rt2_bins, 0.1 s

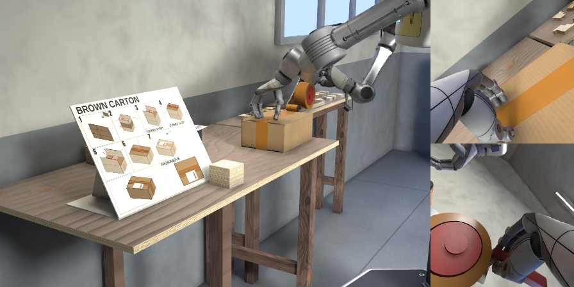R 323 -523 232, 82 -57 0, 39 56 73, 17, tips 15 32 134, 25 64 134, 7 65 135, -12 66 129. L 523 -236 120, 1 -1 -100, -83 56 -1, 47, tips 13 -19 134, 25 -82 135, 7 -82 135, -12 -83 131. Base. Camera 735 1703 485, -1 -97 -24, -100 1 0

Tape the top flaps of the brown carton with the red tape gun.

0 128 130 129 117 136 128 250 128 128 128 128 128 128 128 128 128 128 128 128 128 128 128 128 128 128 139 128 128 128 128 128 128 128 128 128 128 128 128 128 128 128
